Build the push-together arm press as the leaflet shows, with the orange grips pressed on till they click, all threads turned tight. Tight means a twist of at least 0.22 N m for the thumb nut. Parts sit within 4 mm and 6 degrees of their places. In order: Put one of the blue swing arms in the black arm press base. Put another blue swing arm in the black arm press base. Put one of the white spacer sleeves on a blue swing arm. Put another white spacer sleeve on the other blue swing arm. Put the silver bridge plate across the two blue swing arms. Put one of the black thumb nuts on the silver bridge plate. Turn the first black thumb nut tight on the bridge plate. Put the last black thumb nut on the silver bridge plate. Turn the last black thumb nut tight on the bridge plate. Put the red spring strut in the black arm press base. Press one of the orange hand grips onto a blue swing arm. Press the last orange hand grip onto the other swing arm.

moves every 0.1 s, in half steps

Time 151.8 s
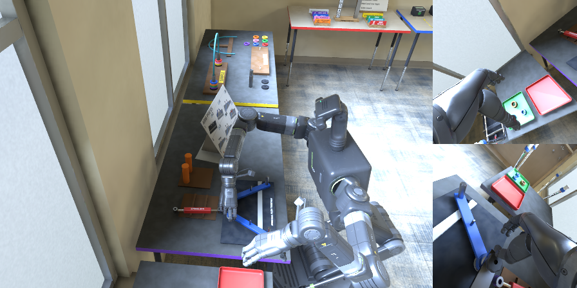C539 R516805501500600500500500400027t519529622i523572624m506572623r490540563l479540557e539744598 L537735401500600500599500489096t515512623i521394624m504394625r487393622l472396602e614741389

R492500544t494487502i501504501m500504502r500500502l500500502
R515500553t495479503i501506501l500499503
R529500560t497472504
R530504546t503473503r500500502
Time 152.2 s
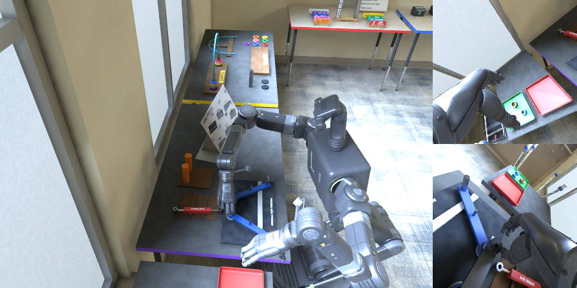C539 R516805510500600500500500400039t507521623i524575625m506575625r490540565l479539559e541744606 L536735401500600500599500489096t515512623i521394624m504394625r487393622l472396602e614741389

Rt507484501l500500501
Rt504502500
Rt503509500
R500498500t501510500
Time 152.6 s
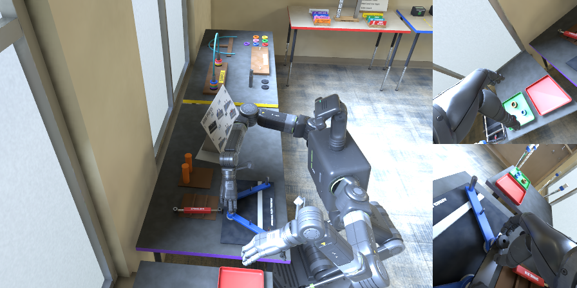C539 R518805512500600500500500400048t515512624i524575625m506576625r490540566l479539560e542745609 L537735401500600500599500489096t515512623i521394624m504394625r487393622l472396602e614741389

hold
R502496504t500503500
R502496504
R502496504
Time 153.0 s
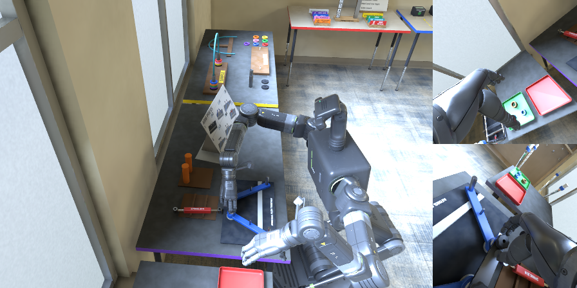C539 R518805513500600500500500400042t515518624i524575625m506576625r490540566l479539560e542744609 L537735402500600500599500489096t515512623i521394624m504394625r487393622l472396602e614741389

hold
hold
Rt500502500i500498500m500497500
Rt500505500i500496500m500495500
R502498501500502500500i500496500m500495500
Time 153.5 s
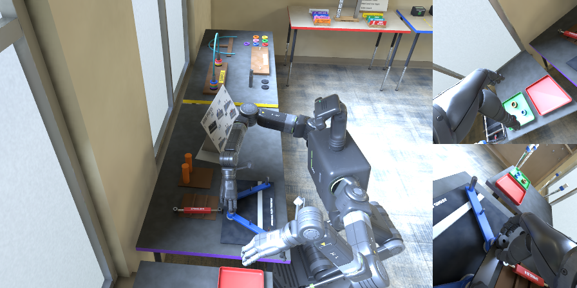C539 R518805513500600500500500400036t515521624i524572625m506572625r490540566l479539560e542744609 L536735401500600500599500489096t515512623i521394624m504394625r487393622l472396602e614741389

Rt500504500i500496500m500495500
Rt500504500i500496500m500495500
R502498501500504500500t500504500i500496500m500495500
R502498501500512500500t500499500i500496500m500499500
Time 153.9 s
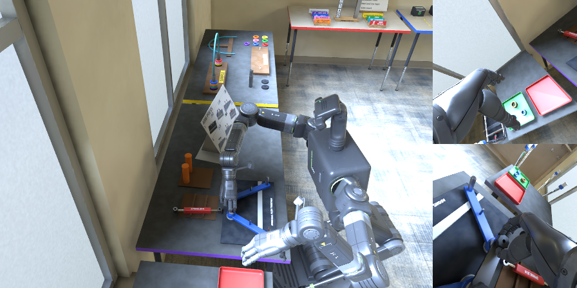C539 R518805513500600500498500400029t515524625i524568625m506568626r490540566l479539560e542744609 L536735401500600500599500489096t515512623i521394624m504394625r487393622l472396602e614741389

R502498501499526502500t500499500i500495500e503468502
R502498504499544502500t501506499i500499500m500497499e505442499
R502498504500558500500t502519495i499494498m500491497r500500498l500501498
R502498504500564500500t502525493i498491497m500488496r500500497l501500497e503460490
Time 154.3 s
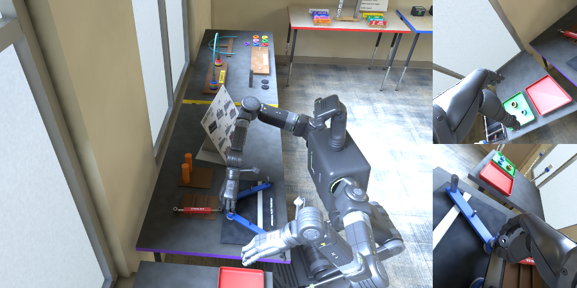C539 R518805513500600500468500405026t515526624i524567625m506567625r490540565l479539559e543735609 L537735401500600500599500489096t515512623i521394624m504394625r487393622l472396602e614741389

R503500502501570498500t502522494i498490497r500500497l501500497e498504496
R502498501500580500500i498489497r500500497l501501497e492528490
R502498501500590500500t504524492i498488496m499486494r500500497l501500497
R502498501499600502500t504527491i498486496m499484494r500500497l500500498
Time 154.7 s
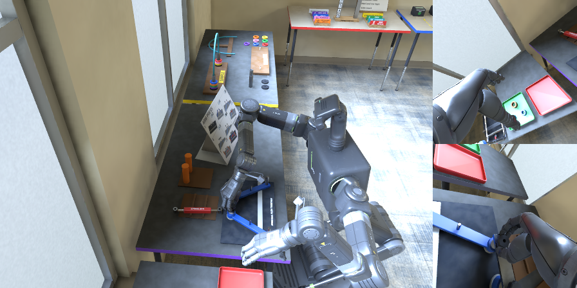C539 R518805513500600501424501434025t515527624i524567625m506567625r490540561l479539555e542737607 L536735402500600500599500489096t515512623i521394624m504394625r487393622l472396602e614741389

R502498501500610500500t504530489i498485495m499483493r500500497l500500498e478504424
R501498503500614500500r500501497l500500498
R501498503500614500500l500501498e481504395
R501498503500616500500r500501498
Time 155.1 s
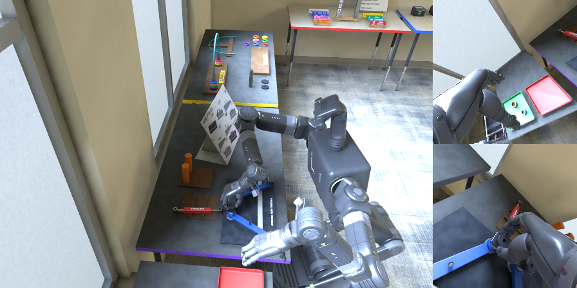C539 R518805513500600500400500503025t515526624i525566625m505566625r490541558l479540552e538738592 L537735401500600500599500489096t515512623i521394624m504394625r487393622l472396602e614741389

R502498501502616501500e491514394
R502498501502614501500e498514398
R503498502502614501500m500485494r499501499l500501499e507486399
R502496504500616500500e511488413
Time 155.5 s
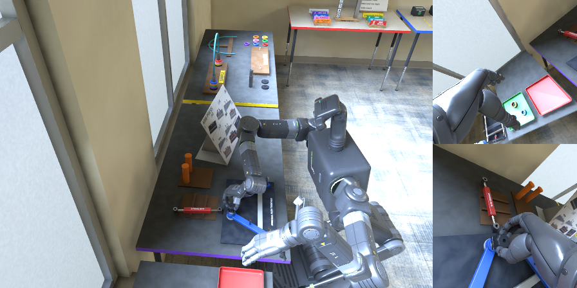C539 R518805513500600500430500572024t515527624i525566625m505566625r490541557l478541552e538739573 L536735401500600500599500489096t515512623i521394624m504394625r487393622l472396602e614741390

R502496504500614500500e508524428
R502498504500614500500r500501499e507536441
R502498504500608500500e510518448
R503496502500572500500
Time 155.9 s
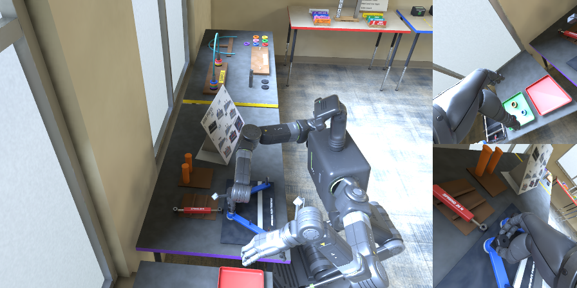C539 R518805513500600500496500600025t516526624i525566625m505566625r490542556l478541551e539743561 L536735401500600500599500489096t515512623i521394624m504394625r487393622l472396602e614741389

hold
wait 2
Rt500516496i498492498m500492497
Rt499500500i500499500m500500501
Rt500499500i500501500m500501500
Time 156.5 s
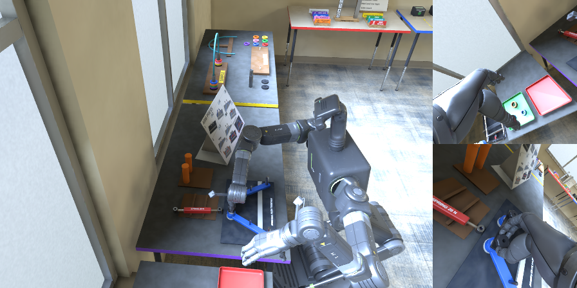C539 R518805513500600500503500600026t516525625i525567625m505567626r490542556l478541551e540743559 L536735401500600500599500489096t515512623i521394624m504394625r487393622l472396602e614741389

R502498501499494502500t500499500i500501500m500502500
R502498501499484502500t500499499i500502499m500502499
R501498503500470500500t499498500i500502500m500503500
R501498503500440500500t499493500i499508500m500507500r500500503l500500502e494498525
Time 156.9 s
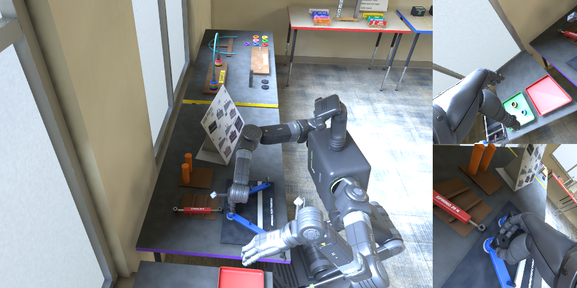C539 R519805513500600500494500600031t516523624i525570625m505569625r490542556l478541551e540742560 L537735401500600500599500489096t515512623i521394624m504394625r487393622l472396602e614741389

R501498503500410500500t499494500m501506500r500499504l500499503e490506543
R501498503500390500500t499496500i499504500r500497504l501498506
R501498503500386500500r500499505
R502498501500388500500l500500503
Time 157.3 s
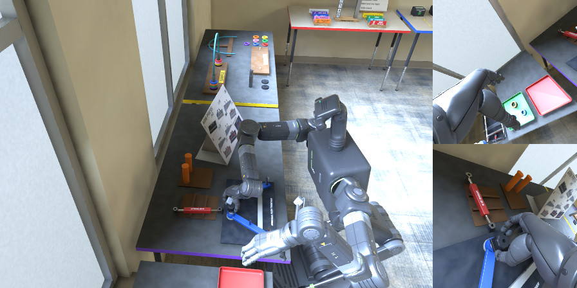C539 R518805513500600500434500575043t515518624i524576625m506575625r490540561l479539557e538741570 L536735401500600500599500489096t515512623i521394624m504394625r487393622l472396602e614741389

R502498501500388500500t500501500r500501503l500500502e498470581
R502496501500388500500r500500502l500500502
R502496504498388499500r500500502e508476596
R502498504498388499500
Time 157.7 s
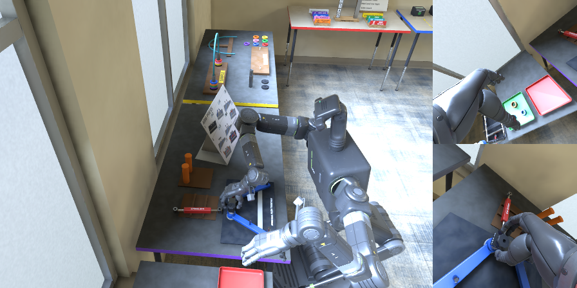C539 R518805512500600501402500519042t515518624i524576625m506575625r490541564l478539559e538736587 L536735401500600500599500489096t515512623i521394624m504394625r487393622l472396602e614741389

R502498504498388499500r500500501
R503500502500390500500e518500586
R501498503500390500500
R499496502498400499500
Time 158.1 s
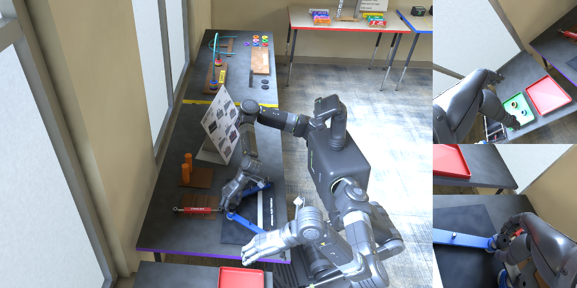C539 R519805513500600501421501439042t515518624i524576625m506575625r490541566l478540559e541735604 L536735402500600500599500489096t515512623i521394624m504394625r487393622l472396602e614741389

R499496502498414499500
R499496502498428499500e507494516
R499496502497454501500
hold
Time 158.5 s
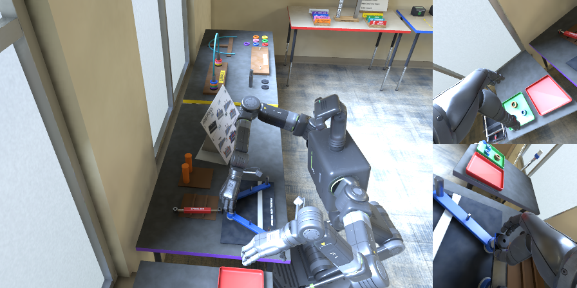C539 R518805513500600501458501409042t515518624i524576625m506575625r490541566l478540559e543734609 L536735401500600500599500489096t515512623i521394624m504394625r487393622l472396602e614741389

hold
hold
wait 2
R502500501
hold
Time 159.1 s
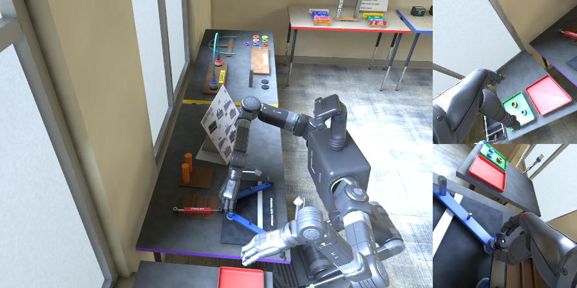C539 R518805513500600500460500408042t515518624i524576625m506575625r490541566l478540559e543735609 L536735401500600500599500489096t515512623i521394624m504394625r487393622l472396602e614741389

R502500501
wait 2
Rt500505500i500495500m500495500
hold
Rt500505500i500495500m500495500
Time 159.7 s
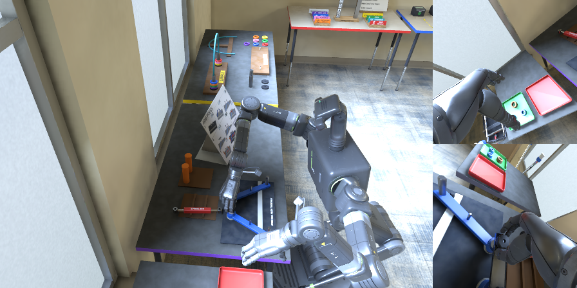C539 R518805513500600500460500408035t515522624i524572625m506572625r490541566l478540559e543735609 L536735401500600500599500489096t515512623i521394624m504394625r487393622l472396602e614741389

R502498501500502500500t500504500i500495500m500495500
Rt500504500i500495500m500495500
R502498501500504500500t500499500i500495500m500495500
R502498501500512500500i500495500m500500499
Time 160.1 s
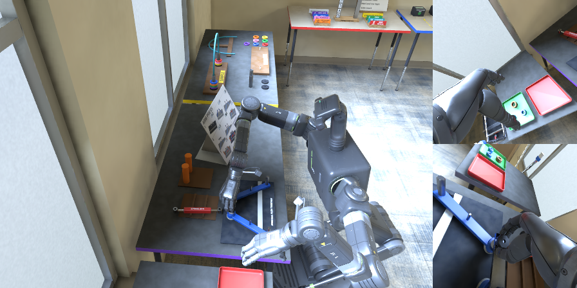C539 R518805512500600500458500409029t515523625i524567625m506568626r490541566l478540559e543735609 L536735401500600500599500489096t515512623i521394624m504394625r487393622l472396602e614741389

R503498502500526500500t500508498i499498499m500496498
R504500505500552500500t502521495i499494498m500491497r500500498l501500498e495516492
R502498504500578500500t503530490i498487495m499485494r500500497
R501498503500596500500t504530489i498484495m499483493l501500497
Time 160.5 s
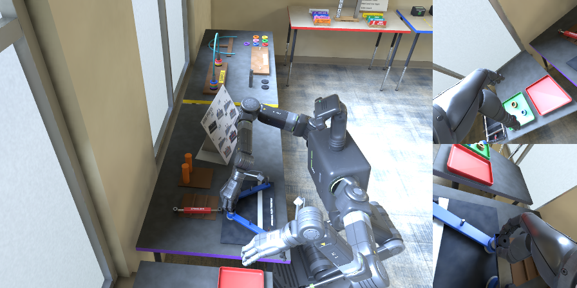C539 R519806513500600500433501426025t515527624i524566625m506568625r490541564l479540558e542737607 L537735401500600500599500489096t515512623i521394624m504394625r487393622l472396602e614741389

R499498502500602500500t504529490m499482493r500500497
R499498502499604502500r500500497l500500498
R501498503502606501500l500500498e480504409
R502498504502606501500r500500497l500500498
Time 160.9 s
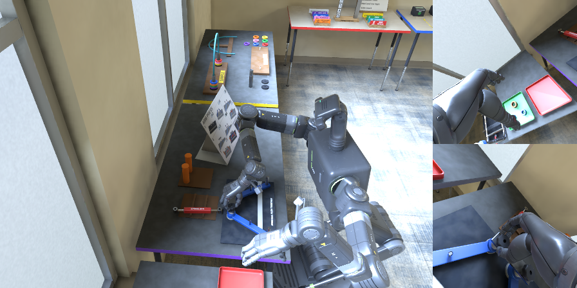C539 R518806512500600500401500485025t515526624i524565625m505567625r490540561l479540555e539739594 L537735401500600500599500489096t515512623i521394624m504394625r487393622l472396602e614741389

R502498504502602501500e490498401
R503496502500572500500r500501497l500501498
R503496502500536500500e500490461
R504496505500510500500
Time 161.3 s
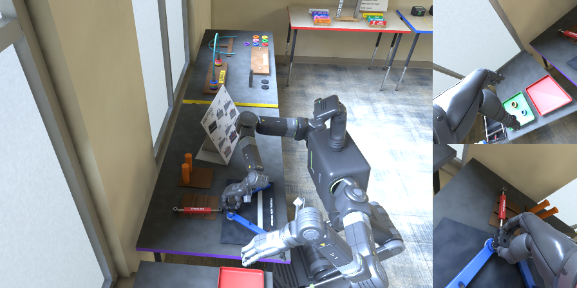C539 R518806512500600500406500534025t514527624i525565625m506567625r490541557l479540553e537738581 L536735401500600500599500489096t515512623i521394624m504394625r487393622l472396602e614741389

Rr499501499l500501498
hold
R502498504500504500500
R502498504500514500500r500501499
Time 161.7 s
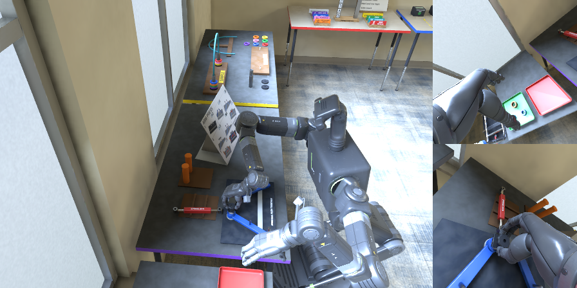C539 R518805512500600500406500535025t514527624i525565625m506567625r490542557l478541551e537738580 L536735401500600500599500489096t515512623i521394624m504394625r487393622l472396602e614741389

R502498504500532500500
R502498504500554500500
R503498502501572498500e504498439
R504498505501582498500e508486432
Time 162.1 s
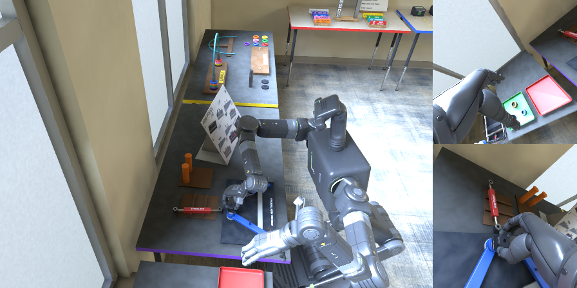C539 R518806512500600500422500562024t513527624i525565625m506567625r490543556l478541551e538740573 L536735401500600500599500489096t515512623i521394624m504394625r487393622l472396602e614741389

R504496505500572500500
R505496503500544500500t508529490r500501500e506496466
R507498504
hold
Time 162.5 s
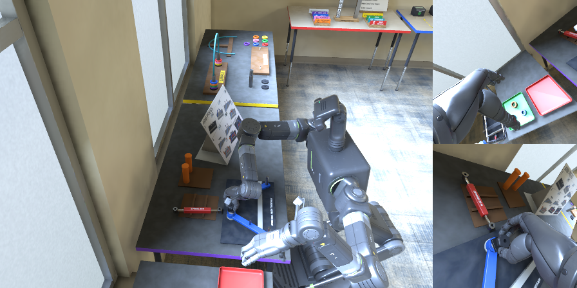C539 R518805512499600501446499584024t511527624i525565625m506568626r490543556l478541551e539738566 L536735401500600500599500489096t515512623i521394624m504394625r487393622l472396602e614741389

R507498504498502499500t511529489
hold
hold
R505498503501512498500e499520495
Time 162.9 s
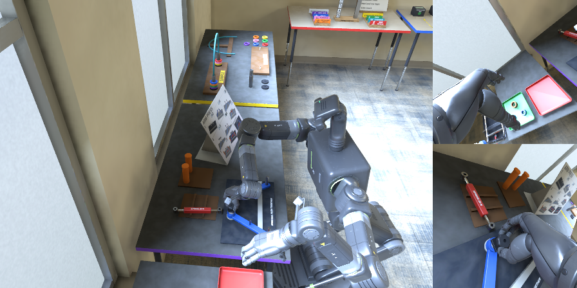C539 R518805512499600500446500584024t512527624i525565625m506568626r490543556l478541551e539738566 L536735401500600500599500489096t515512623i521394624m504394625r487393622l472396602e614741389

R505498503501528498500e498538487
R505498503498548499500t511529489i496484494
R505498503498558499500e504524474
R507498504498544499500
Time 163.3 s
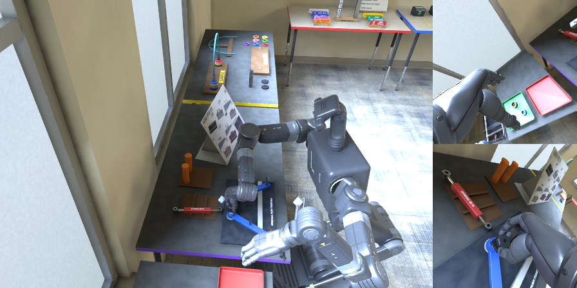C539 R518805512499600500470500595024t511527624i526564625m506568626r490543556l478541551e539743563 L536735401500600500599500489096t515512623i521394624m504394625r487393622l472396602e614741389

R507496504500522500500t513530489m499482492
hold
Rt515530489
hold
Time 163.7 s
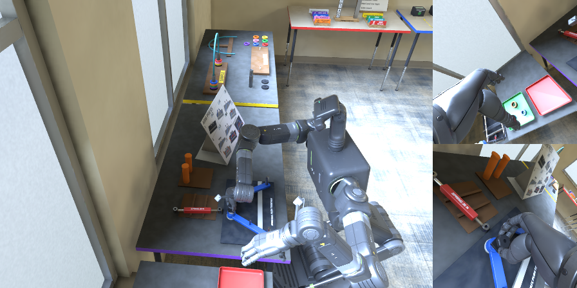C539 R518805512499600501478499598024t511527624i526564625m506568626r490543556l478541551e539744562 L536735401500600500599500489096t515512623i521394624m504394625r487393622l472396602e614741389

R505498503499502497500t508516496i497492498m500491497
Rt499500500i500499500m500500501
Rt500499500i500501500m500501500
Rt500499500i500501500m500501500
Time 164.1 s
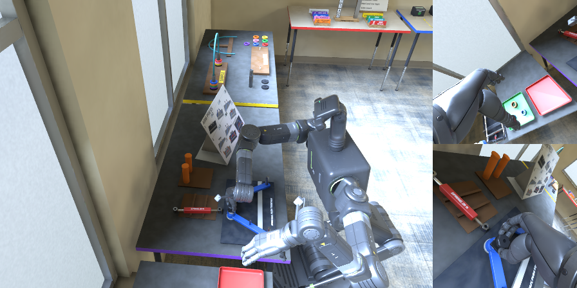C539 R518805513500600501478499598027t510525624i527566625m506569626r490543556l478541551e539744562 L537735401500600500599500489096t515512623i521394624m504394625r487393622l472396602e614741389

R505488503t501499499i499502499m500502499
R502472501t500498500m500503500e503474495
R499450502t502492500i499507500m500508500r500498503l500499503e505454499
R499436502500496500500t503490500i499512500m500509499r500499503e508442498
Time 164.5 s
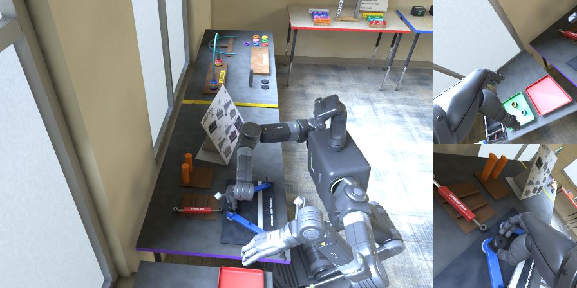C539 R518801513500600500479500598034t511522624i526570625m506573626r490543557l478541551e539739562 L536735401500600500599500489096t515512623i521394624m504394625r487393622l472396602e614741389

R496438502500488500500t503493500i498509500m500505499r500498507l501498506e508448502
R491446504500476500500t502497500l500499504e506456509
R484466504500466500500i499500500r500500504l500500502e504470516
R480482506500458500500t501500500r500500502l500500502e502476520
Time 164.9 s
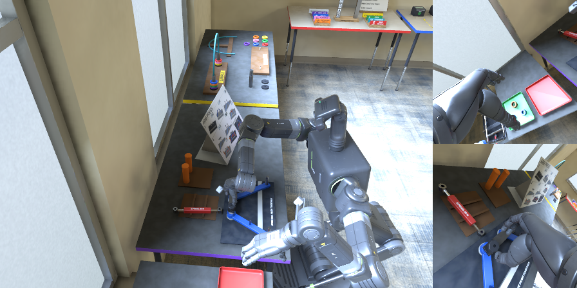C539 R517791513500600501466499594048t514515624i524579625m506578625r490541563l478540557e541731564 L537735401500600500599500489096t515512623i521394624m504394625r487393622l472396602e614741389

R480496506500456500500r500500502e505468519
R481500508500456500500e505468519
R482502506500458500500r500499501l501500501e503476525
R482502506498458499500r500499501l501500501e500488528
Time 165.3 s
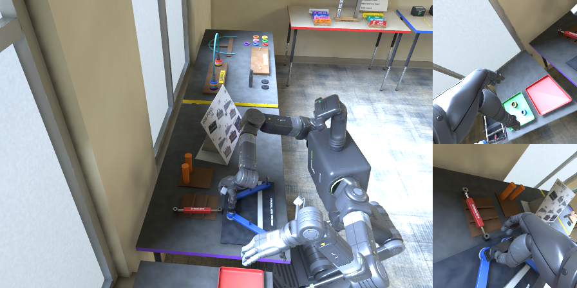C539 R513791514500600501440499580048t514515624i524578625m506578625r490541565l478539558e541725568 L536735401500600500599500489096t515512623i521394624m504394625r487393622l472396602e614741389

R481502505497458501500
R480502506499456502500l500500501
R481502505500458500500
R480502506500458500500e494512536
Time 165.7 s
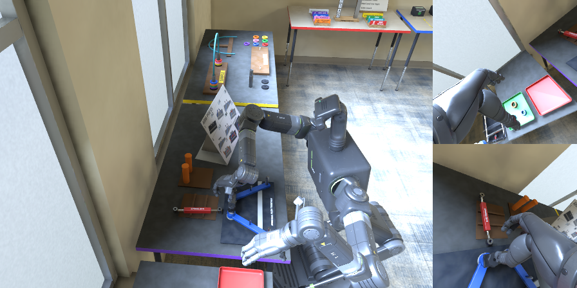C539 R508792514500600500420500560048t514515624i524578625m506578625r490540566l479539560e541724575 L536735401500600500599500489096t515512623i521394624m504394625r487393622l472396602e614741389

R481502505500458500500e495512539
R481504508499456502500e497508540
R482502506499458502500
R480500506499458502500
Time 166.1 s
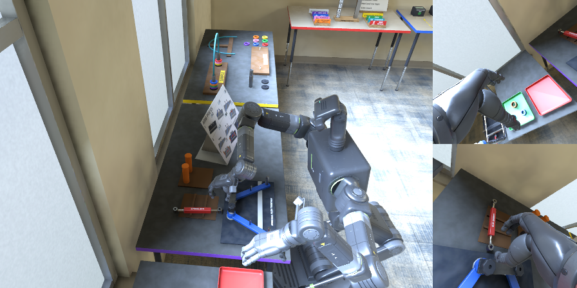C539 R504793515500600500406500534048t514515624i524578625m506578625r490540566l479539560e540726583 L536735401500600500599500489096t515512623i521394624m504394625r487393622l472396602e614741389

R481500505500458500500
R481502505500456500500
R481504505500456500500
R480502506498458499500e503506537
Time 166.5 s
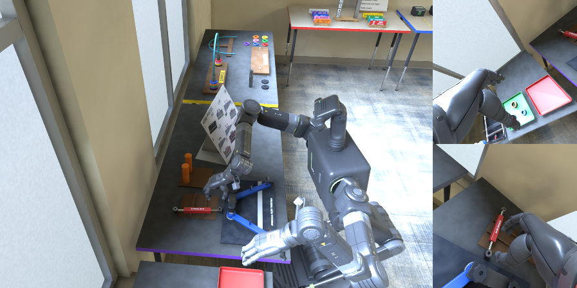C539 R500793515500600501400500506048t514515624i524578625m506578625r490540566l479539560e540728591 L536735401500600500599500489096t515512623i521394624m504394625r487393622l472396602e614741389

R481502508498458499500
R481502508499458502500
R482504506499458502500
R481502505499458502500
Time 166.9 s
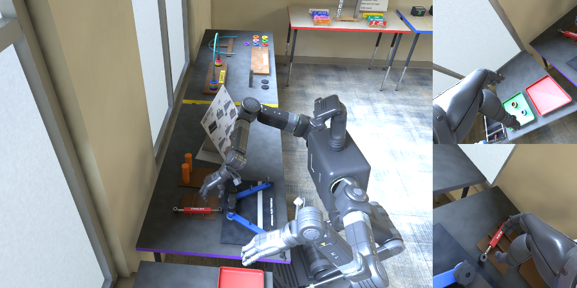C539 R496795516500600501403500477048t514515624i524578625m506578625r490540566l479539560e541730598 L537735401500600500599500489096t515512623i521394624m504394625r487393622l472396602e614741389

R481500505498458499500
R480502506500456500500e503514523
R480502506500456500500e503510518
R480502506499456502500
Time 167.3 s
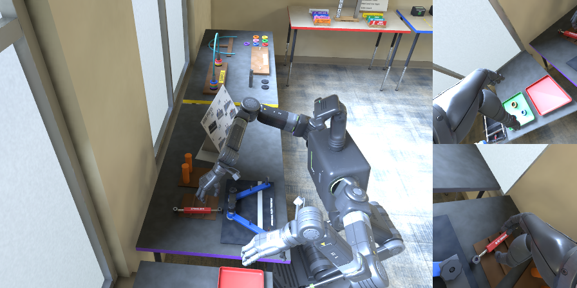C539 R492795517500600501413500451048t514515624i524578625m506578625r490540566l479539560e541732602 L536735401500600500599500489096t515512623i521394624m504394625r487393622l472396602e614741389

R481502505499458502500
R482504506500458500500
R481502505500458500500
R480502506500456500500
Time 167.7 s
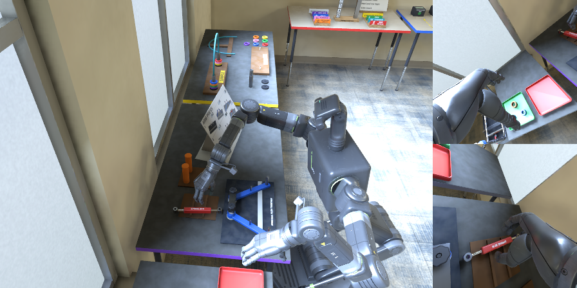C539 R488796518500600501431501428048t514515624i524578625m506578625r490540566l479539560e541737604 L536735401500600500599500489096t515512623i521394624m504394625r487393622l472396602e614741389

R480502506499456502500
R482502506500456500500
R482502506500456500500
R482502506500456500500
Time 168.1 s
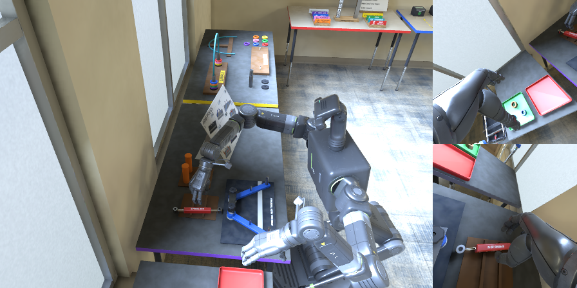C539 R484797518500600500454501411048t514515624i524578625m506578625r490540566l479539560e540744603 L536735401500600500599500489096t515512623i521394624m504394625r487393622l472396602e614741389

R480502506499456502500
R481504505499456502500
R481510505500458500500
R482522506500458500500
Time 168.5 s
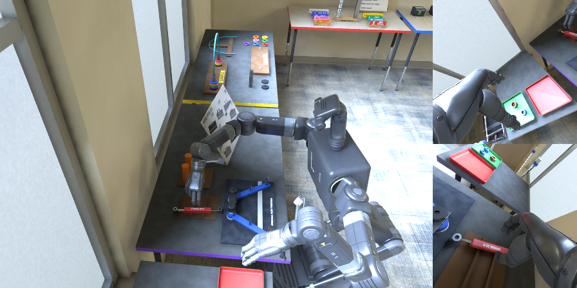C539 R480798519500600500481500402048t514515624i524578625m506578625r490540566l479539560e538750596 L536735401500600500599500489096t515512623i521394624m504394625r487393622l472396602e614741389

R485536505500466500500
R492548505499476502500e495524462
R498540503
R500520504501496503500
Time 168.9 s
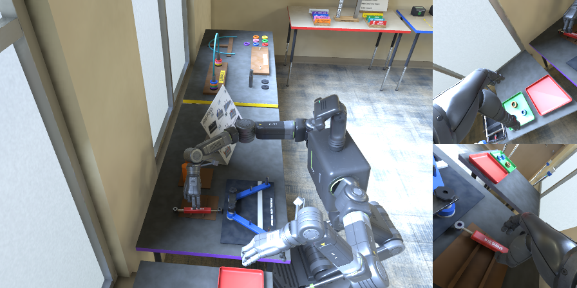C539 R478806519500600500498500400048t514515624i524578625m506578625r490540566l479539560e537755589 L536735401500600500599500489096t515512623i521394624m504394625r487393622l472396602e614741389

R501504503
hold
hold
R504514498t501503500i500498500m500498500
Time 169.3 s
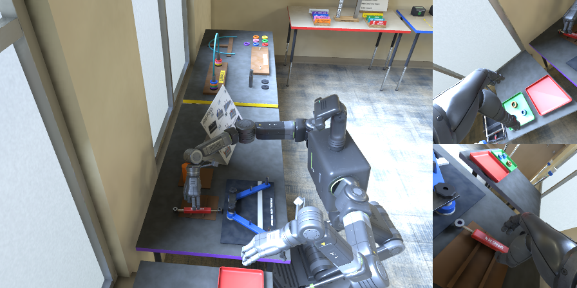C539 R478807519500600500499500400048t514515624i524578625m506578625r490540566l479539560e537755589 L537735401500600500599500489096t515512623i521394624m504394625r487393622l472396602e614741389

R505530496t501505500i500495500m500495500
R505546496
R504550498500500500500t500504500i500496500m500496500
R503544499t500506500r500500499l500500499
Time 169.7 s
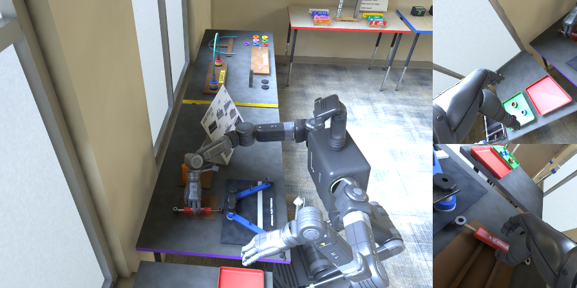C539 R478815518500600500499500400038t515520624i524573625m506573625r490540566l479539560e538759587 L536735401500600500599500489096t515512623i521394624m504394625r487393622l472396602e614741389

R503532502t500500501r500501500l501500500
R502514504t500504500i500498500m500497500
Rt500499500i500500501m500500501
R501498503m500501500
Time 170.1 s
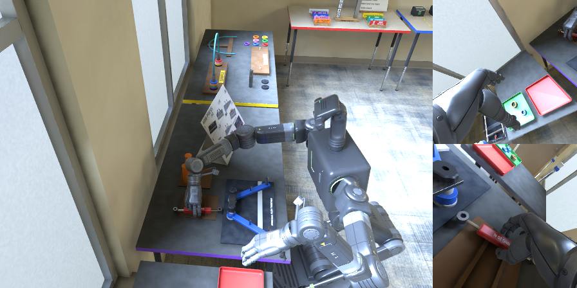C539 R478820518500600500499500400033t515523624i524572625m506571625r490541566l479539560e538762587 L536735401500600500599500489096t515512623i521394624m504394625r487393622l472396602e614741389

Ri500501500
hold
Rt500505500i500494500m500495500
Ri500495500m500495500
Ri500495500m500495500
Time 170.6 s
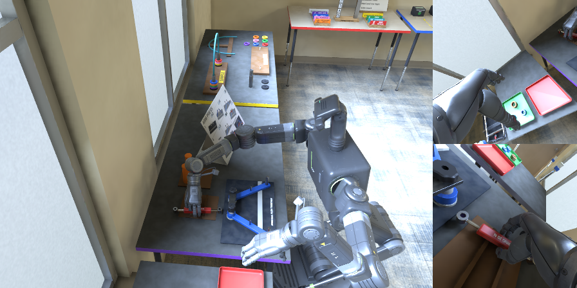C539 R478820518500600500499500400028t515525624i524568626m506569625r490541566l479539560e538762586 L536735401500600500599500489096t515512623i521394624m504394625r487393622l472396602e614741389

Rt500504500i500494500m500495500
Rm500495500
Rt500504500i500494500m500495500
Rt500499500i500494500m500495500
